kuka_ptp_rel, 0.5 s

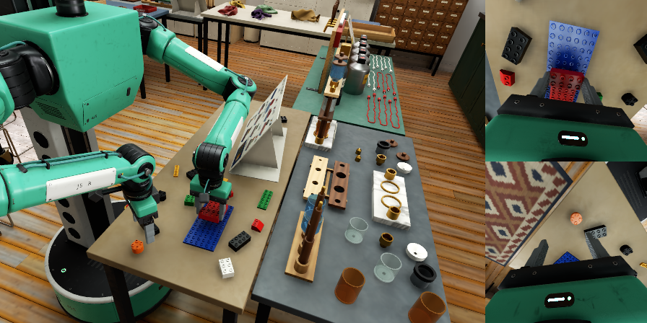R joints 92 58 -113 130 76 -74 16, 416 -250 833, 0 -1 -100, -85 53 0, 77. L joints 69 8 -90 89 -111 86 -3, 521 -75 775, 0 0 -100, -99 -10 0, 62. Torso joints 596. Base. Camera 824 -685 1475, -27 76 -59, 92 38 8

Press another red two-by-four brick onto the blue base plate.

L: PTP_REL {A1 -0.91, A2 -0.10, A3 -0.67, A4 -0.83, A5 -0.84, A6 -1.03, A7 -0.37}
L: GRIP(52.5)
